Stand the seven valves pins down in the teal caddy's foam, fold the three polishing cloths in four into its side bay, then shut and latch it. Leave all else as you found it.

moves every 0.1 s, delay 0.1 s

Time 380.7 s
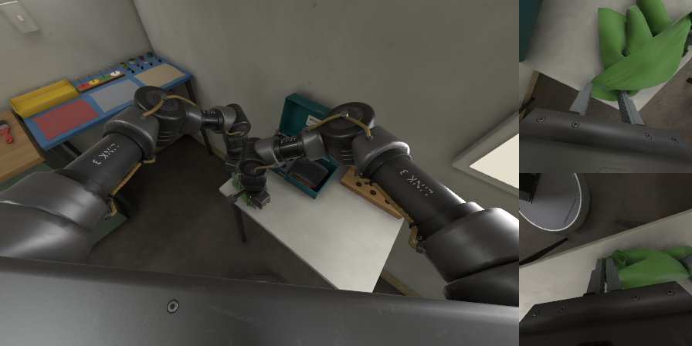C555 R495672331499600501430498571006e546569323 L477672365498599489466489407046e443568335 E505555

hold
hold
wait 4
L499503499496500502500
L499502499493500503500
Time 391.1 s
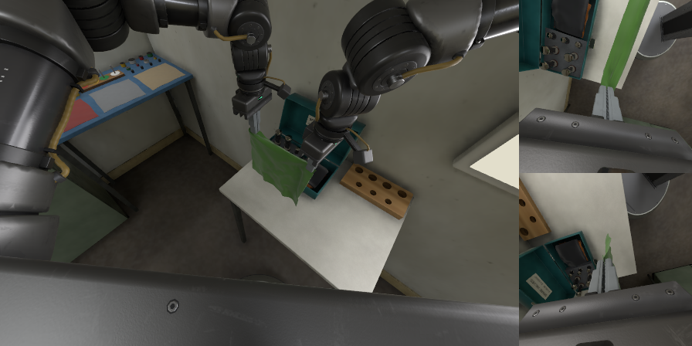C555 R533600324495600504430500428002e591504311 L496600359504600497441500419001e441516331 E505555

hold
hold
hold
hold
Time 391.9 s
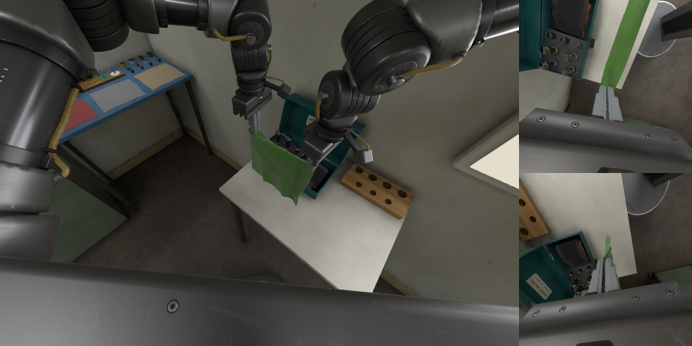C555 R533600324496600504430500428002e591504311 L496600359504600497441500419001e441516330 E505555

B500500490
B500500476
B500500460
R503500499 L503500499 B500500447
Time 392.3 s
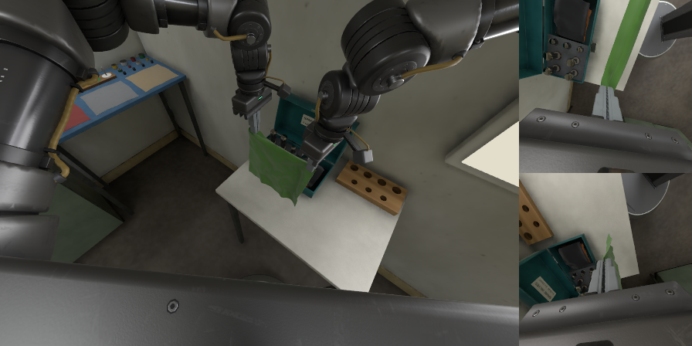C555 R534600324496600504430500428002e591504312 L497600359505600497441500419001e441516330 E505555

R504500499 L504500499 B500500436
B500500430
B500500427
L500499500 B500500428
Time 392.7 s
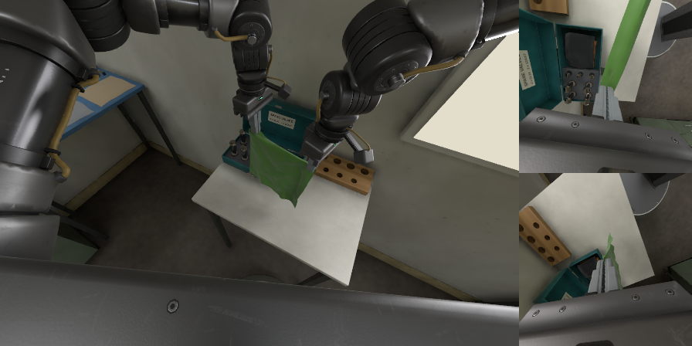C555 R534600324495600504430500428002e589504313 L497600359504600497441500419001e439516329 E505555

B500500431
B500500439
L499500500 B500500450
L498500500 B500500461
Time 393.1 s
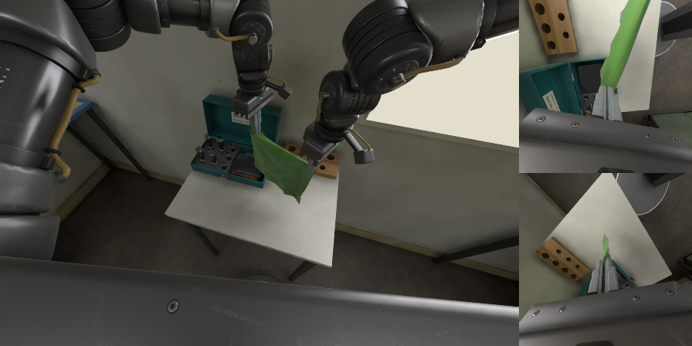C555 R534600324495600504430500428002e590504312 L497600359504600497441500419001e440516329 E505555

B500500476
L497500500
R497499500 L496500500
hold
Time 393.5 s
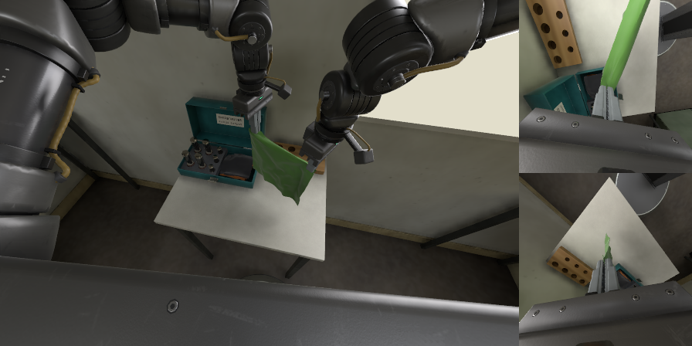C555 R533600324495600504430500428002e591504311 L496600359504600497441500419001e441516331 E505555

hold
R501500500
hold
hold
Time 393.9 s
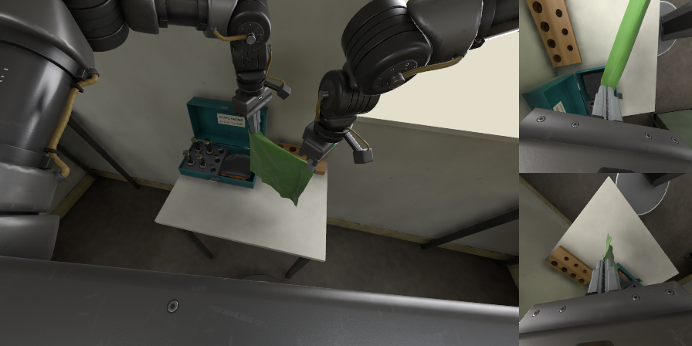C555 R533600324496600504430500428002e592504311 L496600359504600497441500419001e441516331 E505555

hold
hold
hold
hold
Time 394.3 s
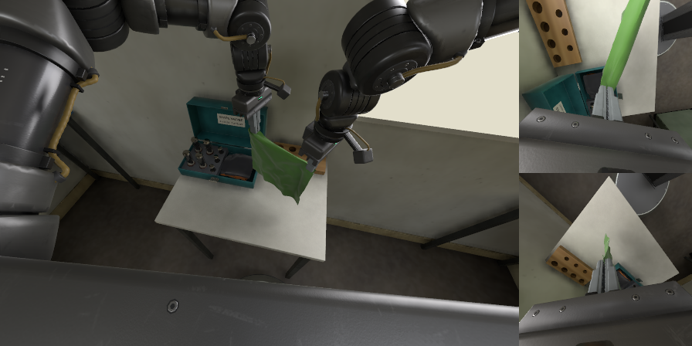C555 R533600324496600504430500428002e592504311 L496600359504600497441500419001e441516331 E505555

hold
hold
hold
hold
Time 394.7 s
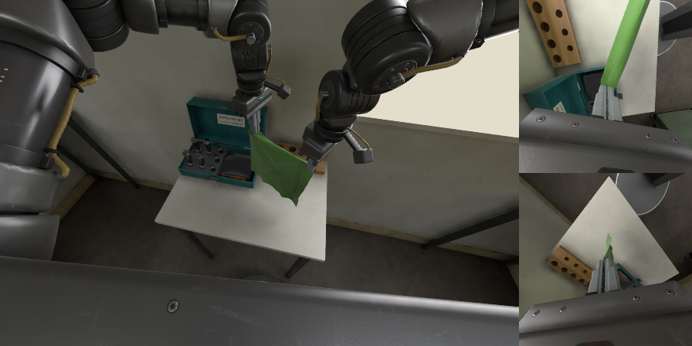C555 R533600324495600504430500428002e591504311 L496600359504600497441500419001e441516331 E505555

hold
hold
hold
hold
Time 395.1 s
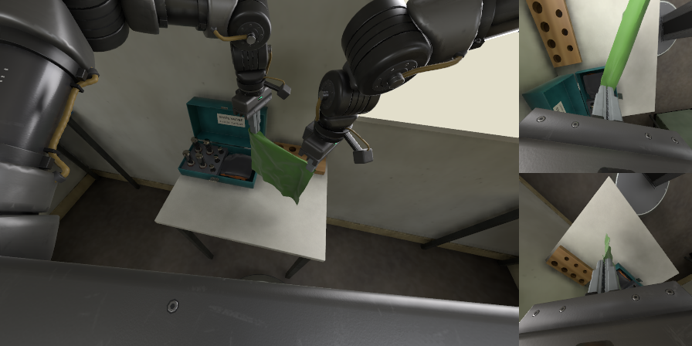C555 R533600324496600504430500428002e592504311 L496600359504600497441500419001e441516331 E505555

hold
hold
hold
hold
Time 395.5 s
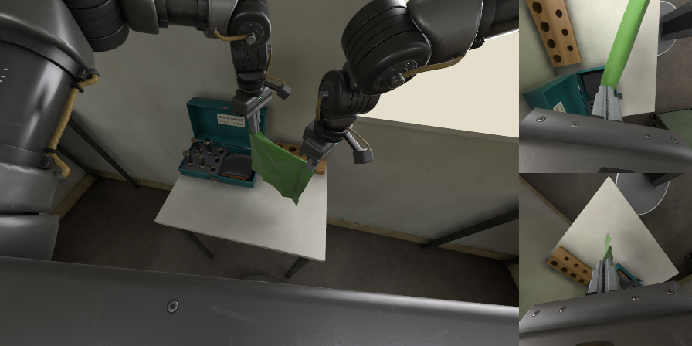C555 R533600324496600504430500428002e592504311 L496600359504600497441500419001e441516331 E505555

hold
hold
hold
hold
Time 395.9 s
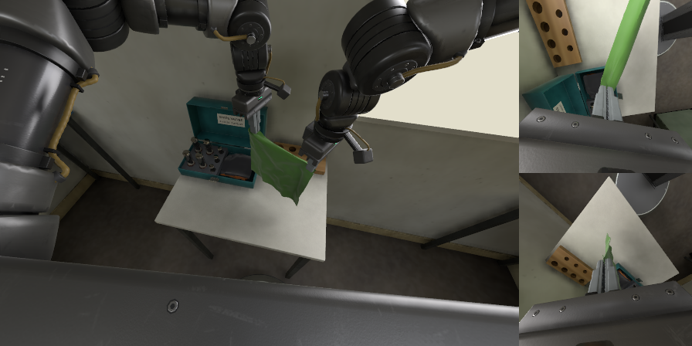C555 R533600324495600504430500428002e591504311 L496600359504600497441500419001e441516331 E505555

hold
hold
hold
hold
hold
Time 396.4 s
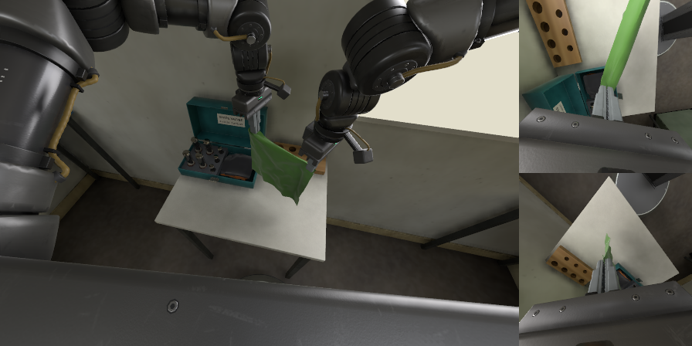C555 R533600324496600504430500428002e591504311 L496600359504600497441500419001e441516331 E505555

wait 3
R505502501 L505502501
R511505503 L511505503
R518507505 L518507505
R522508506 L521508506501500500500
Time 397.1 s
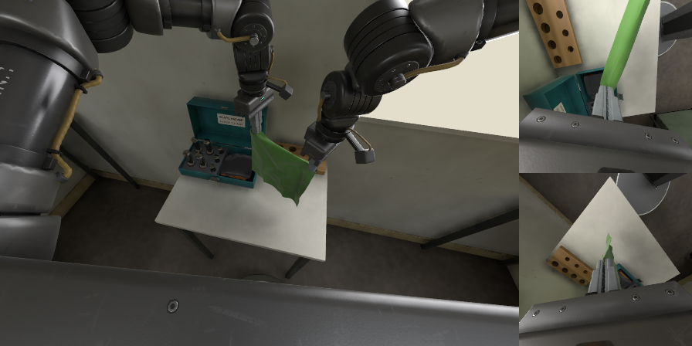C555 R535601325496600504430500428002e594505311 L498601360504600497441500419001e444517331 E505555

R524508506501500499500 L524509506
R524509506 L525509506
R524509506 L525509506501500499500
R525510507 L525510507
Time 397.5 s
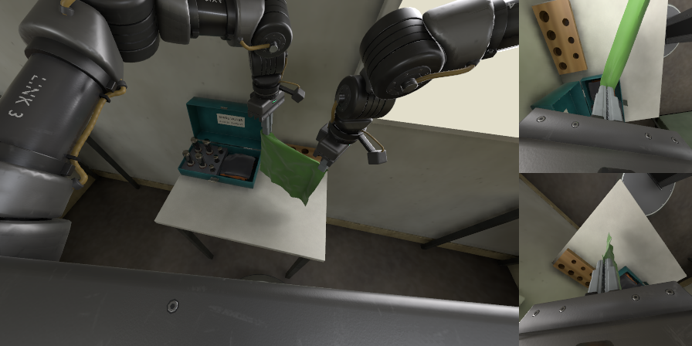C555 R544604327496600505431501428002e600507310 L507604362504600497441500419001e453520330 E505555

R525511507 L524511507
R524511507501500499500 L524511506
R521511505e513506496 L521511505501500499500
R517511504501500499500e510505497 L517511504
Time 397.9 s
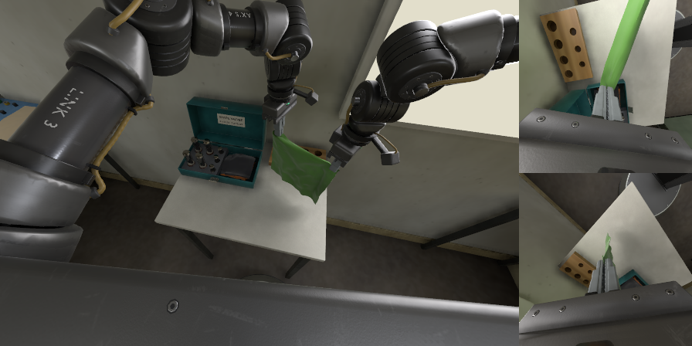C555 R553608330497600505430501428002e608512308 L516608365505600498442501419001e464525329 E505555

R512511503501500499500 L511511504501500499500
R507511502 L508511502501500499500
R504511501501500499500 L504511502502500499500
R501511501501500499500 L502511501502500498500
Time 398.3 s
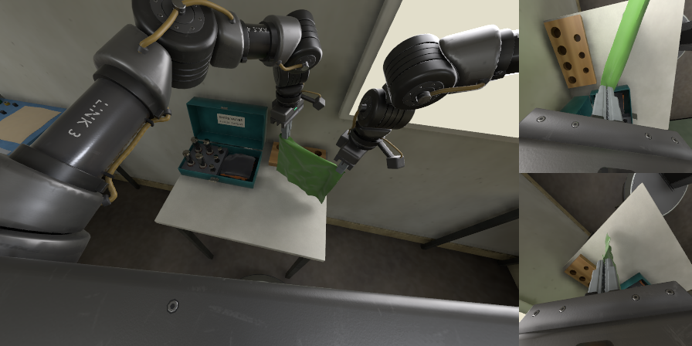C555 R559612331498600506431503428002e611514308 L522613366506600499442502419001e470529328 E505555

R499512499502500498500 L499512500502500498500
R498512499502500498500 L498513499502500498500
R498512498502500498500 L497512499502500498500
R498511498502501498500 L498512498502501498500
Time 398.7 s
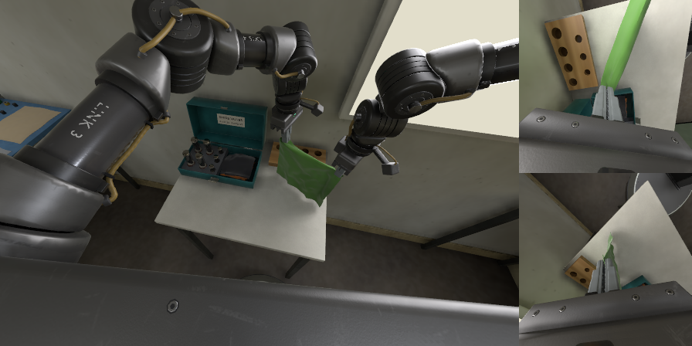C555 R559617331500600508431506428002e609517310 L522618366508600501442506419001e467532330 E505555

R498511498502500498500 L498511497502500498500
R498511497502500498500 L498510497502500498500
R497510496502500498500 L496509497502500498500
R495508495502500498500 L495508496502500498500
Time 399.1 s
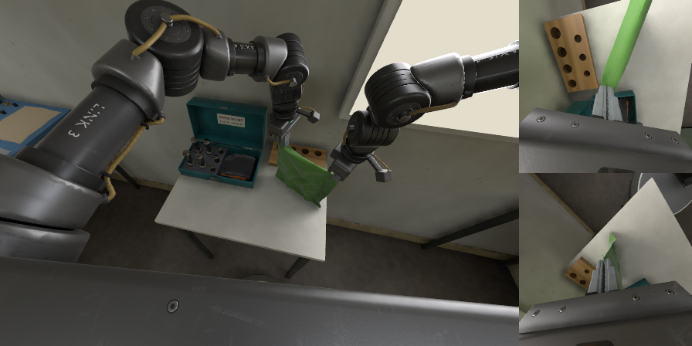C555 R558622331502599511431509428002e607520312 L521622365511599504442510419001e463534332 E505555

R494507494502500498500 L494508494502500498500
R493506492502500498500 L492507492502500498500
R491506490502500498500 L490506490502500498500
R489506489502500498500 L489505489
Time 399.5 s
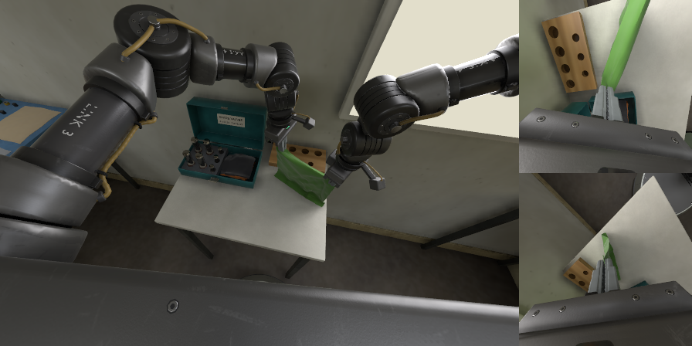C555 R556625329505599514431513429002e603522315 L519625363514599507442513420001e457536334 E505555

R488506489 L489506488501500498500e483499503
R489506488501500499500 L489507488e482500503
R489507488501500499500 L488507489501500499500
R489508488 L489507488
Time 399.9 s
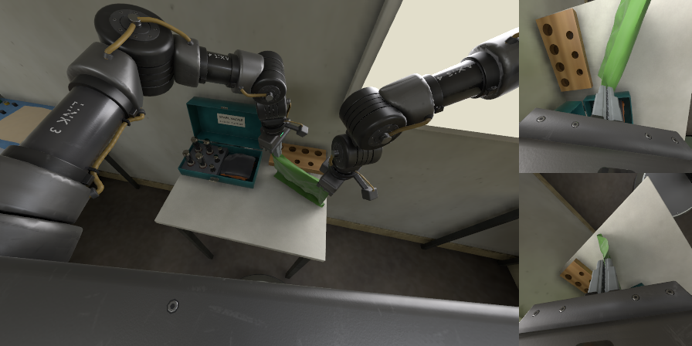C555 R552627324507599516431516429002e596523318 L515628359516598508443516420001e450536335 E505555

R489509489 L489509489
R489510489e479505506 L489510489
R489511488e481506507 L489511489
R489512487 L488512488
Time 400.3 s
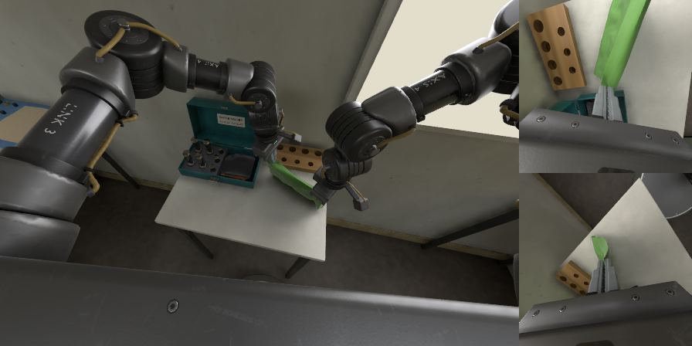C555 R548631320507598516431517429002e589525321 L511631355516598509443517420001e444538336 E505555

R488512487 L488512488
R489513488 L488513488
R488513488 L488513488
R489513489 L488514488
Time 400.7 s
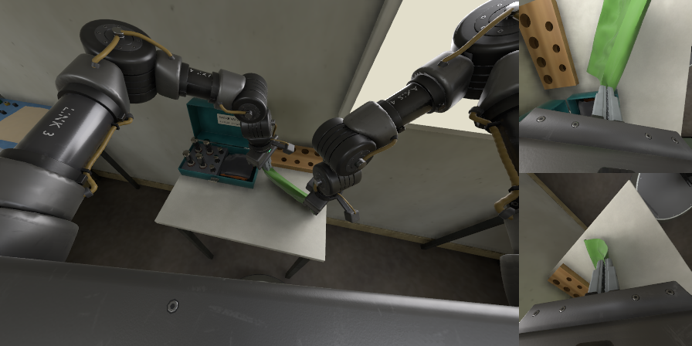C555 R543636315507598516432517429002e581530323 L506636350516598509443517420001e440541337 E505555

R489514489 L489514488
R489514488 L489514488
R489515488 L489514488
R489515488 L489515489
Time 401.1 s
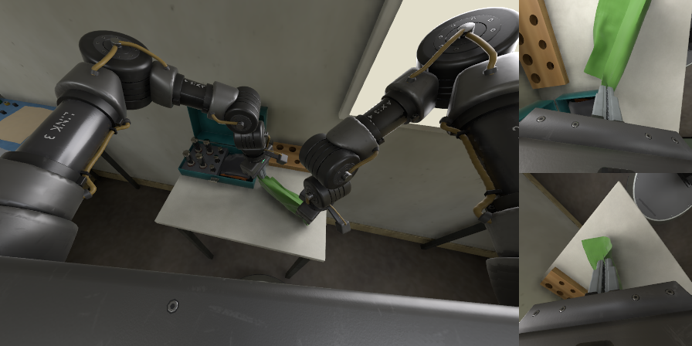C555 R539641310507598516432517429002e574535326 L502642345516598509443517420001e436545337 E505555

R488516488499500501500 L489516488499500501500
R488516488 L488517488499500502500e498507500
R489517488498500502500 L488517488498500502500e498508501
R489517488498500502500 L488517488498501502500
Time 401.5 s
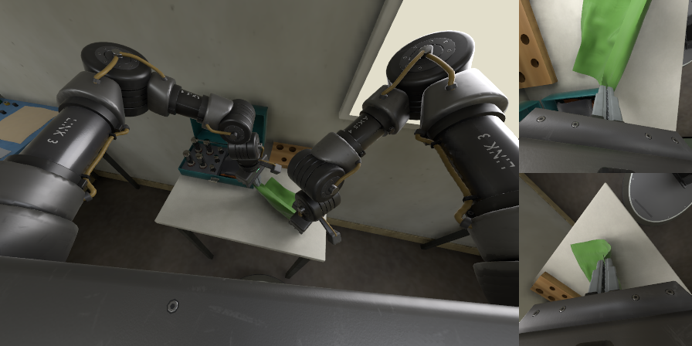C555 R534647306507599515431516429002e567542327 L498648341515599508443515419001e434549337 E505555

R490516489498500502500 L489516489498500502500
R490514490498500502500 L490515490498500502500
R492512492 L492512492
R494509493499500501500 L495509494499500501500
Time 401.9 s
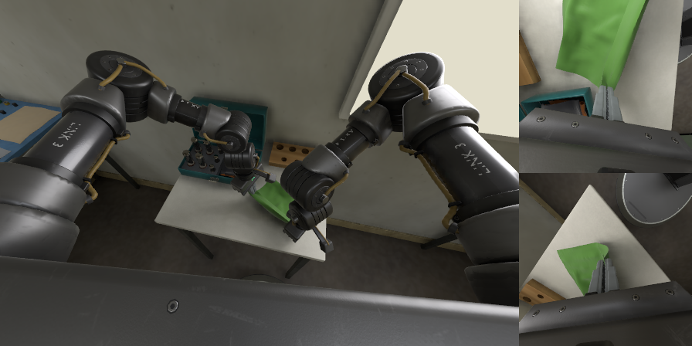C555 R530654302504599513431512428002e564550327 L493654336513599505442512419001e433553337 E505555

L497505496
hold
R500500500
hold
